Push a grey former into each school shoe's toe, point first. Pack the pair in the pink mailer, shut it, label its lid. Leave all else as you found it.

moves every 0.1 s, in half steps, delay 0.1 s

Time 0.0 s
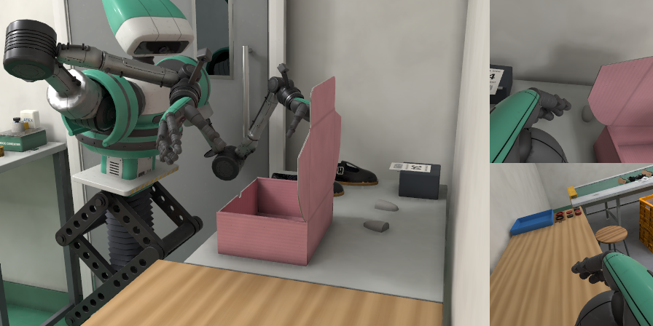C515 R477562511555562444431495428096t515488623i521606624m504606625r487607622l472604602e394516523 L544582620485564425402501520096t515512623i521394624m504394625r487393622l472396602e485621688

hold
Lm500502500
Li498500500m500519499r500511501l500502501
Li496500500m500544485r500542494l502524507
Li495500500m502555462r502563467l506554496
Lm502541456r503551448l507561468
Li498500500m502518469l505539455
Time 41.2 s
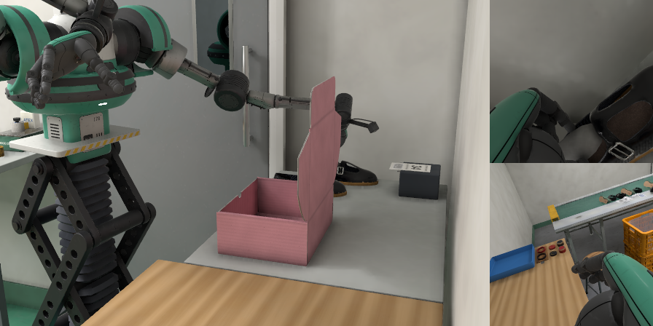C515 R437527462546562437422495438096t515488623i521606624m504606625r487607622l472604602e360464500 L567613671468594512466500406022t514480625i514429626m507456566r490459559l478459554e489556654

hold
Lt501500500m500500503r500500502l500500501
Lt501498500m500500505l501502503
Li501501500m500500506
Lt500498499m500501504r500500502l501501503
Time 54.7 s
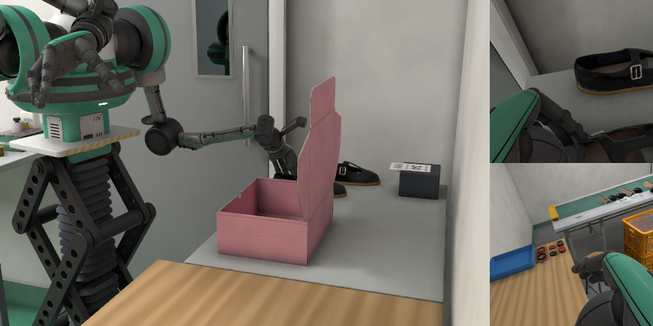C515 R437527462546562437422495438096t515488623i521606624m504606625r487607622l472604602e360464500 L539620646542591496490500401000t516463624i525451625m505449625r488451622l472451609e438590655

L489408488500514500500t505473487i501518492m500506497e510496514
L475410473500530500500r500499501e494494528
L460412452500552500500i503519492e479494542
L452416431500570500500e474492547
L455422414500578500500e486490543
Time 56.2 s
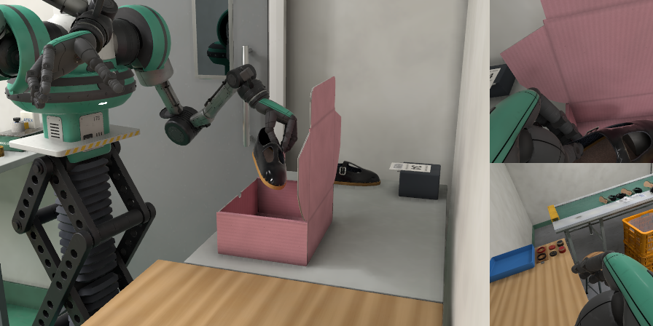C515 R437527462546562437422495438096t515488623i521606624m504606625r487607622l472604602e360464500 L522583583495591460401500512000t514461624i519448626m504449625r488453621l472451609e453583663

L490530424496550501500
L495516462
hold
hold
L500498500498500500500i500520491m501504498r500501499
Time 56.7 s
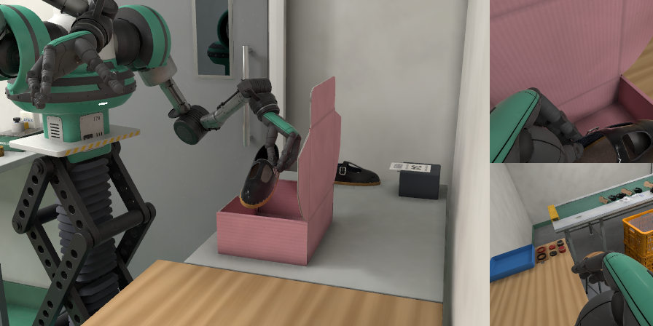C515 R437527462546562437422495438096t515488623i521606624m504606625r487607622l472604602e360464500 L519589568481591463411499545000t514461624i519448626m503449625r488453621l472451609e460582659

hold
hold
hold
hold
L498532500498502500500
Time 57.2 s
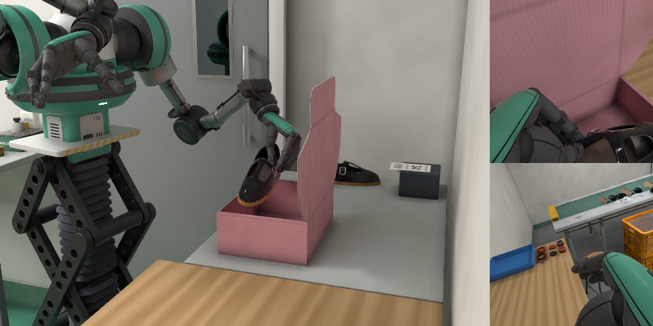C515 R437527462546562437422495438096t515488623i521606624m504606625r487607622l472604602e360464500 L519589568481591463411500545000t515461624i521448626m504449625r488452621l472451609e460582659

L496562499496504499500
L494582499494504499500
L494576499
L494574501
L496568501498502499500
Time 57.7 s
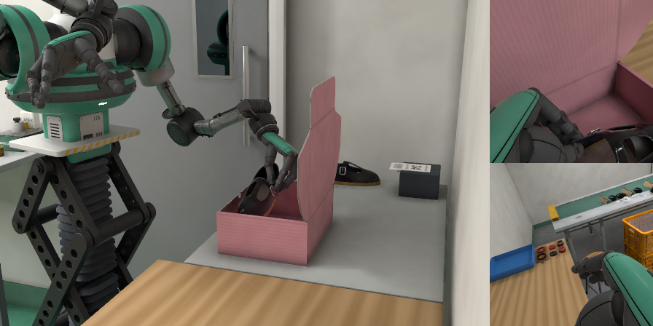C515 R437527462546562437422495438096t515488623i521606624m504606625r487607622l472604602e360464500 L518603568480590460412502547000t515461624i521448626m504449625r488452621l472451609e453584661

L496564501
L496558501500500500500
L498542500
L498530500t504479492i499514494m500503499r500502499
Lt501493498i500505499m500501500r500501500
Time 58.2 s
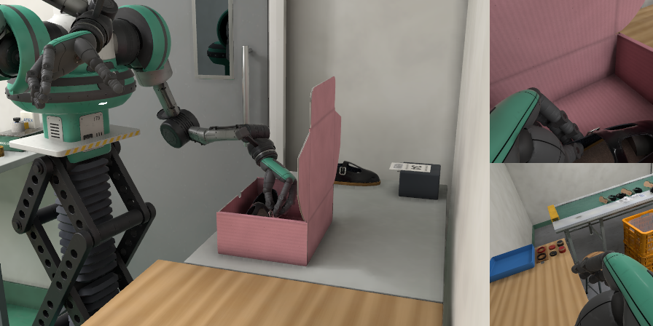C515 R437527462546562437422495438096t515488623i521606624m504606625r487607622l472604602e360464500 L517618568480590460412502548000t515461624i521448626m504448625r487452621l472451609e449585662

L498508500t500501500i500499500m500500499r500500499
Li499498500m500499499r500499500l500498500
Lt500500499i500496500m500498499r500498500l500497500
Lt500500499i500496500m500497500r500497500l500496500
Lt500504499i500492500m500493500r500493500l500494500
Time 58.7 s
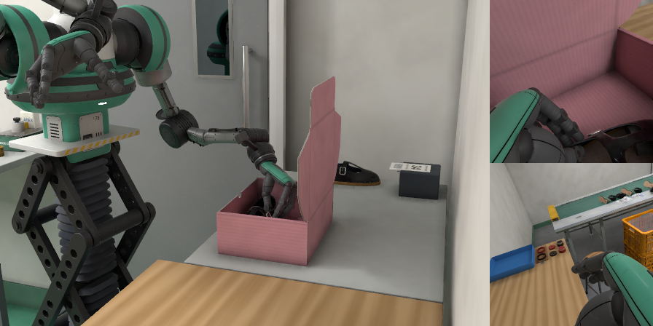C515 R436527462546562437422495438096t515488623i521606624m504606625r487607622l472604602e360464500 L517620568480589460412502548002t515464625i521447626m504447625r487450621l473450609e448586662

L500498500t500508500i499490500m500491501r501490500l499488500
Ll500491500
Lt500503501i500496500r500492500l500494500
Lt501499500m500498500l501495500
Lm500499500l500496500
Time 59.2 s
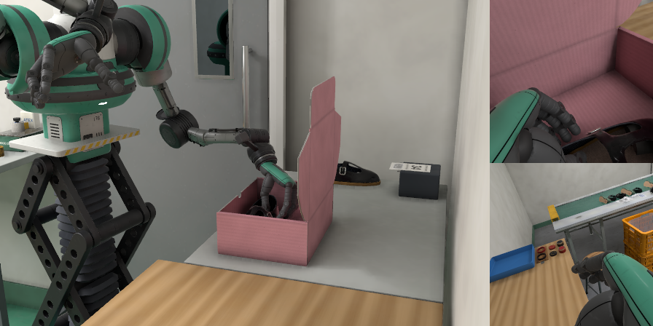C515 R436527462546562437422495438096t515488623i521606624m504606625r487607622l472604602e360464500 L517621568480590460412502548020t514472624i521436626m504438625r488439621l472438609e448586662

hold
Lt500499500
hold
hold
L500464500t500501500i500499500m500498500r500499500l500499500
L500430500
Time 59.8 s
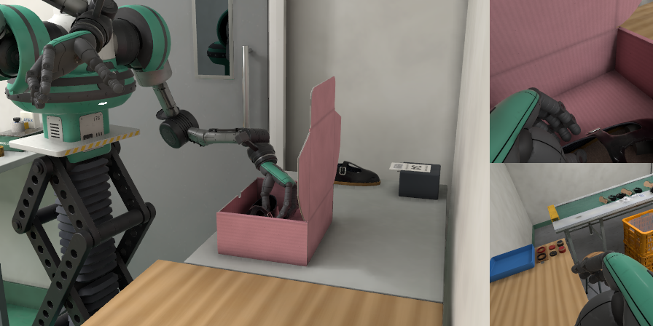C515 R436527462546562437422495438096t515488623i521606624m504606625r487607622l472604602e360464500 L517621568480590460412502548018t515470624i521436626m504437625r487436621l472434609e448586662

L502400501m500499500r500499500
L504398507500498500500t500503500i500498500m500498500r500497500l500497500
L514408534502484500500t500506500i500495500m500495500r500494500l500494500
L524430564504470499500i500495500
L535452592506456501500
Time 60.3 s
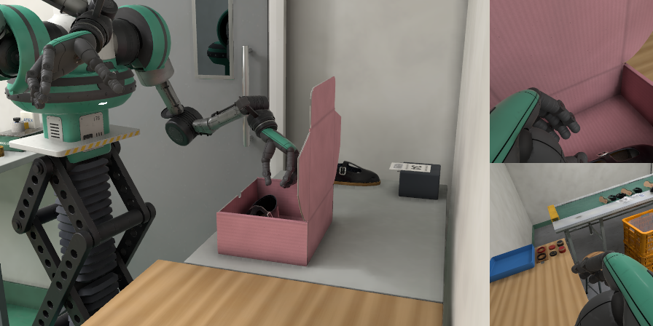C515 R437527462546562437422495438096t515488623i521606624m504606625r487607622l472604602e360464500 L519597572484590459409502541027t515474624i521433626m504432625r487431621l472429609e453584663

L541466609506448501500
L547476618508442500500
L550484620508442500500
L553492617509442502500
L555498616509440502500
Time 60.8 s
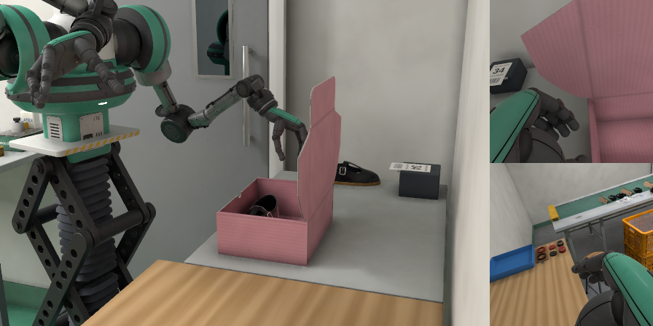C515 R436526462546562437422495438096t515488623i521606624m504606625r487607622l472604602e360464500 L531590600503592461400502497031t515476624i521430626m504430625r487429621l472428609e448583670

L557504616509440504500
L557508618509442504500
L559514615509442504500
L561520615507442504500
L562526613507444504500e529494493
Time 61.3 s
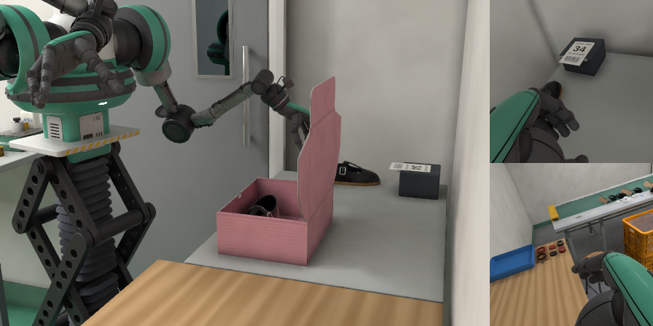C515 R436527462546562437422495438096t515488623i521606624m504606625r487607622l472604602e360464500 L546591629517594472414500449031t515476624i521430626m504430625r487429621l472428609e449583669

L564530610507446504500e535490493
L560532605507448504500e539488493
L557532597505452505500e542486488
L552534588503456505500e542484488
L547530577503462503500
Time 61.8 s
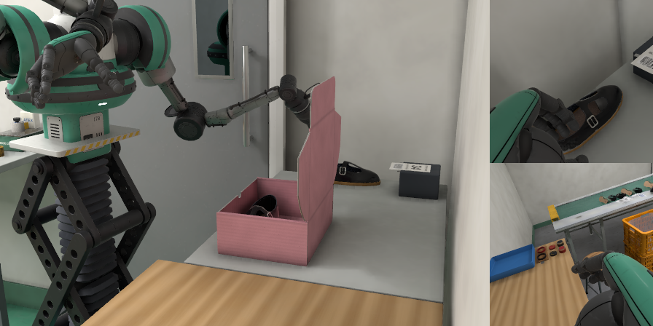C515 R437527462546562437422495438096t515488623i521606624m504606625r487607622l472604602e360464500 L561598655523596484444499417031t515476624i521430626m504430625r487429621l472427609e457581667

L531520550502476501500
hold
hold
hold
L500502500
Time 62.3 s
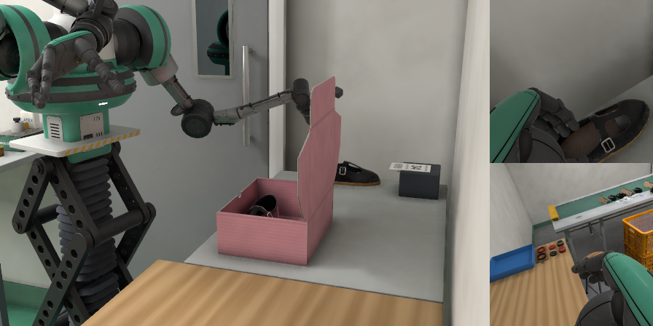C515 R437527462546562437422495438096t515488623i521606624m504606625r487607622l472604602e360464500 L566602664524596488457500410031t515476624i521430626m504430625r487429621l472427609e463578665

hold
L504516499
L505542497
L509564496500502500500
L509570496
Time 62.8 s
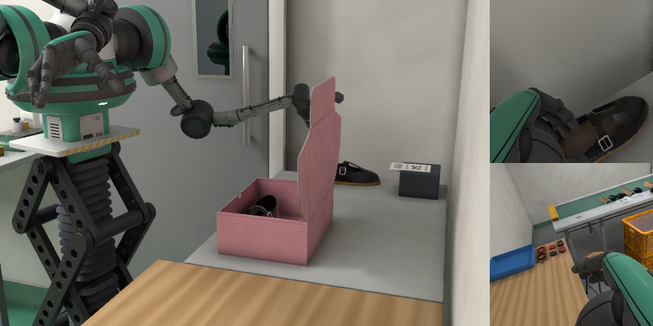C515 R437527462546562437422495438096t515488623i521606624m504606625r487607622l472604602e360464500 L567607663523597488457500410031t515476624i521430626m504430625r487429621l472427609e462579664

L510562498
L506552499
L504536499
hold
hold
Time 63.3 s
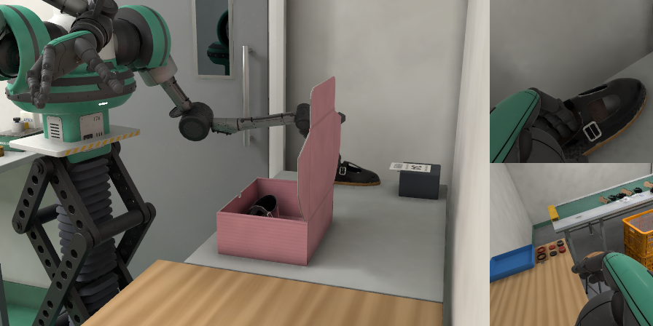C515 R437527462546562437422495438096t515488623i521606624m504606625r487607622l472604602e360464500 L569620663523597488456500410031t515476624i521430626m504430625r487429621l472427609e462580662

hold
Lt500494500i500506500m500505500r500505500l500505500
L500500500
Li500506500m500505500r500505500l500505500
Lt500496500i500506500m500505500r500505500l500506500
Lt500496500i500506500m500505500r500505500l500506500
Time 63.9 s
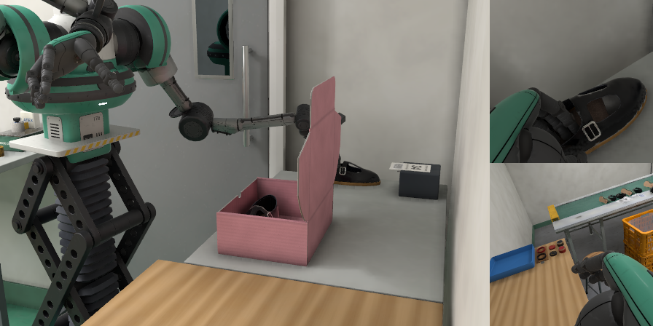C515 R437527462546562437422495438096t515488623i521606624m504606625r487607622l472604602e360464500 L569620663523597488456500410021t515471624i521436626m504435625r487434621l472432609e462580662

Li500506500m500505500r500505500l501506500
Lt500496500i500506500m500505500r500505500l501506500
Lt500496500i500506500m500505500r500505500l500506500
Lt500496500i500507500m500506500r500505500l500506500
Lt500496500m500506500r500505500l500505500
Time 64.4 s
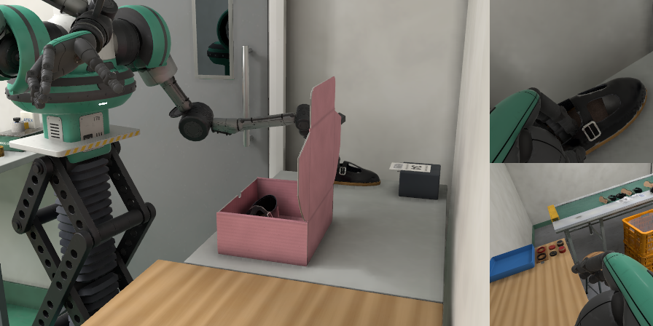C515 R437527462546562437422495438096t515488623i521606624m504606625r487607622l472604602e360464500 L569620663523597488456500410007t515466624i521445626m504443626r487442622l473442610e462580662

Lt500495500i500502499m500505500r500505500
Lt500494498i499506498m500501499r500508500l500506500
Lt501484494i499511496m500502498
Lt503475488i498517493m500504496l501502499
Lr501504498l501503499
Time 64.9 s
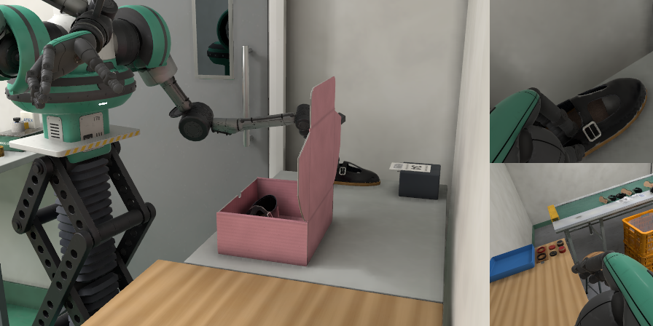C515 R437527462546562437422495438096t515488623i521606624m504606625r487607622l472604602e360464500 L569620663523597488456500410000t515463624i521448626m504448625r487451622l472449610e462580662

Lt502482493i500513495m500502499l501502499
L500498500t502484494i503513495l500501500
Lr501502499
Lt500483493r500501500
hold
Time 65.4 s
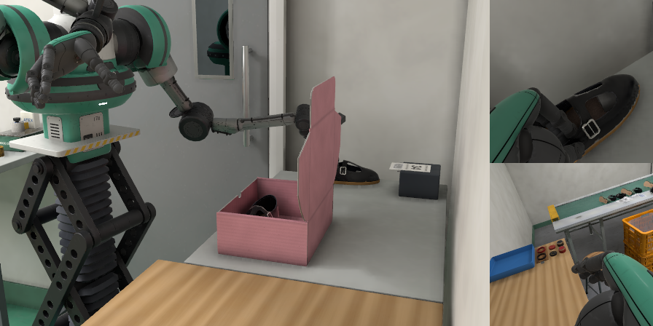C515 R437527462546562437422495438096t515488623i521606624m504606625r487607622l472604602e360464500 L569620663523597488456500410000t516461624i520448626m504450624r488453621l473451609e462580662

hold
Lt500481492i500515494m501503499r501502499l500501500
L500498498t500479491i500516493m501504498r501503499
Lt500478490i500517493
hold
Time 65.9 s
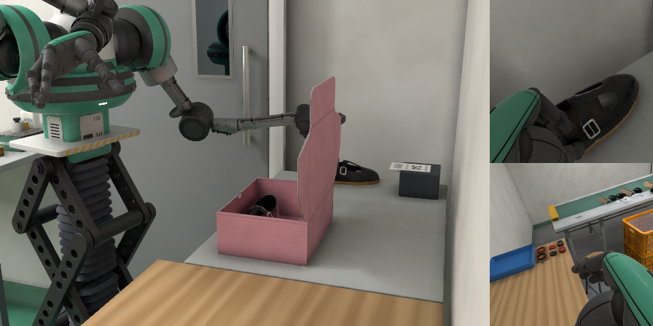C515 R437527462546562437422495438096t515488623i521606624m504606625r487607622l472604602e360464500 L569620663523597488456500410000t516461624i520448626m504450624r488453622l473451609e462580662

L500498500
Li502518493
L500492500
L500466500
L498434500500502500500t498478491i498515494
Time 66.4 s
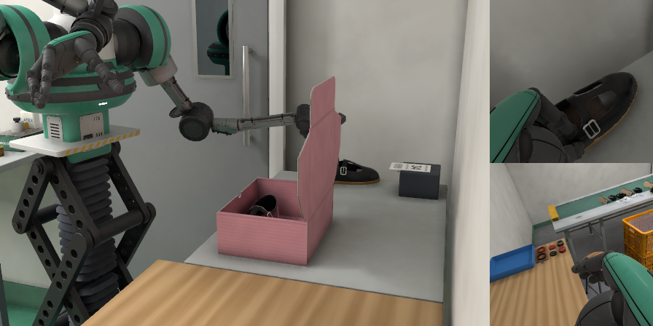C515 R437527462546562437422495438096t515488623i521606624m504606625r487607622l472604602e360464500 L569620662523597488456500410000t517461624i522449626m505450624r488453622l473452609e462580662

L489418497500506500500t497480491i497512495m500502499e503492520
L474418488500510500500t497480492i497511495
L448428471502522500500t497477490i497512495
L424434459500532500500t498475489i498515494m500503499
L409444446500540502500t499473488
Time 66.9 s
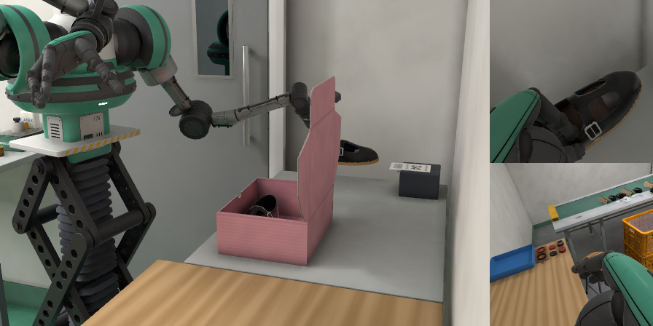C515 R437527462546562437422495438096t515488623i521606624m504606625r487607622l472604602e360464500 L566604661523597487452500413000t517462624i521450625m505450624r488453622l473452609e460580666

L407444438500544502500i500516493r500503498
L409450429500548502500t499474488i501517492e446506532
L412454425498550500500e453502528
L418460417499552502500t499476489i501520491m500504498r501501500e464500521
L425464409499552502500i500519492e476500512
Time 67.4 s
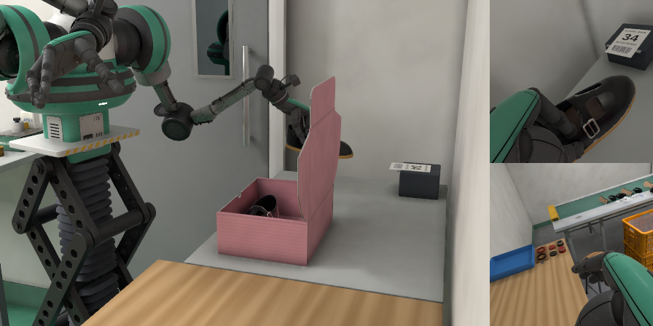C515 R436527462546562437422495438096t515488623i521606624m504606625r487607622l472604602e360464500 L543590646516597481424500436000t516460624i519448626m504450624r487454621l473452609e446582673

L434470399498554500500e491498506
L445478390498556500500e504498501
L455486383498556500500e521500493
L467492380498554500500e535500483
L479500378496550501500e545500473
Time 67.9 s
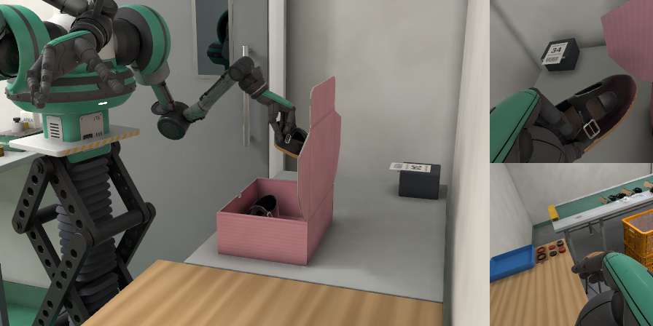C515 R436526462546562437422495438096t515488623i521606624m504606625r487607622l472604602e360464500 L525583618504597476402499481000t516460624i519448626m504450624r488453622l473452609e445582675

L488506375496548501500
L499510375498546500500
L505514375498544499500t498476489r500502499
L511514384498538499500
L515516393496534499500
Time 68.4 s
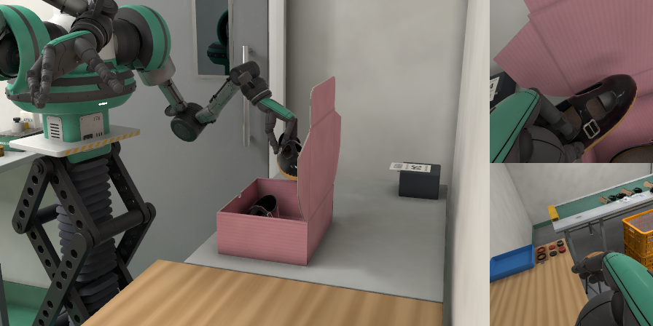C515 R437527462546562437422495438096t515488623i521606624m504606625r487607622l472604602e360464500 L522585588493597476402498521000t516460624i519448626m504450624r488453622l473452609e458581665

L517516401498530499500
L517516409498528499500
L511508442498518499500
L505502476
Lt497476489
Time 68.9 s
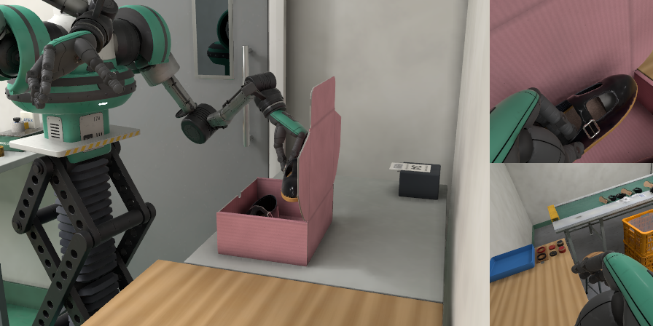C515 R437527462546562437422495438096t515488623i521606624m504606625r487607622l472604602e360464500 L525589566487597478411499545000t516460624i519448626m504450624r487453622l473452609e467580651

hold
L500498500
hold
hold
L501500498
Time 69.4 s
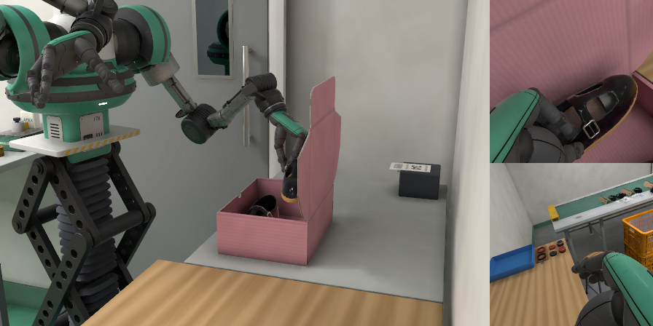C515 R437527462546562437422495438096t515488623i521606624m504606625r487607622l472604602e360464500 L525589565488597477411499545000t516460624i519448626m504450624r487453622l473452609e466580651

hold
hold
hold
L502502500500510508500
L505510497499518515500t496476489
L507526496499518515500
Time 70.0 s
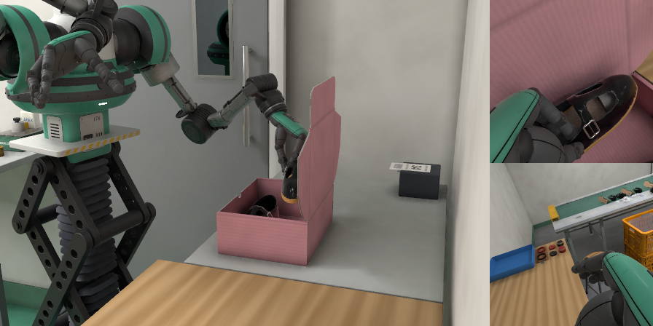C515 R436527462546562437422495438096t515488623i521606624m504606625r487607622l472604602e360464500 L525589565485596477412498547000t516460624i519448626m504450624r487453622l473452609e467579651

L507546496498512511500
L504564499
L504574499
L502576500
L502570500
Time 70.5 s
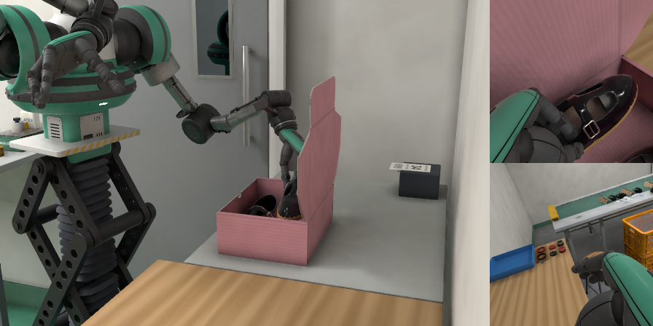C515 R437527462546562437422495438096t515488623i521606624m504606625r487607622l472604602e360464500 L527602564475595479417490555000t515460624i519448626m504450624r487453622l473452609e466580650

L502564500
L502558500
L500546500
L500532500t496482492i501516493m500503498r500501499
L500514500t499494498i501505498m500501499r500501500
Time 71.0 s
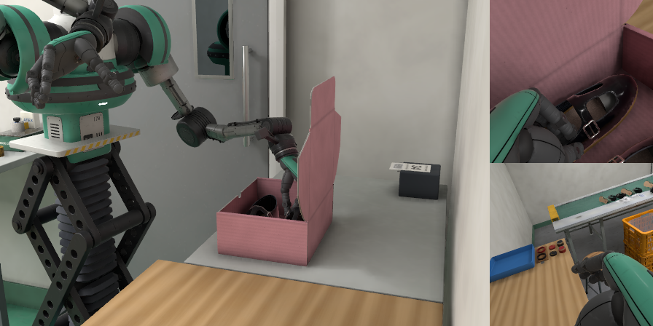C515 R437527462546562437422495438096t515488623i521606624m504606625r487607622l472604602e360464500 L527618564475595479417490555000t515460624i519448626m504450624r487453622l473452609e463582650

Lt500501500i501499500m500499500r500499500l500499500
Lt500501500i501499500m500499500r500499500l500498500
Lt500502500i500499500m500498500r500498500l500497500
Lt499502500i500498500m500497500r500497500l500497500
Lt499506500i500492501m500493501r500492500l499493500
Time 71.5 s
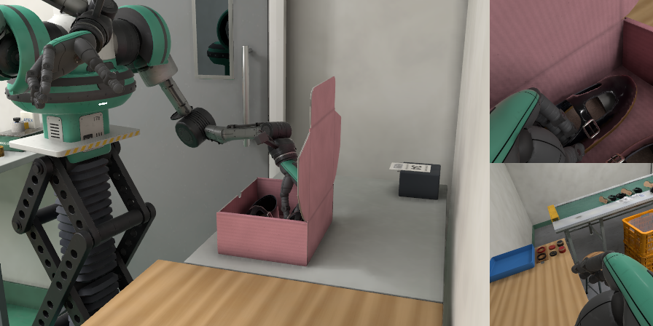C515 R436527462546562437422495438096t515488623i521606624m504606625r487607622l472604602e360464500 L527620564476595479417491555000t516462624i518446626m504449624r487452622l473450609e462582650

Lt499510500i501487500m500490501r500486500l499489500
Lt500507501i502491500r500487500
Lt500502501i502497499l500493500
Lt500499500m500498500l500494500
hold
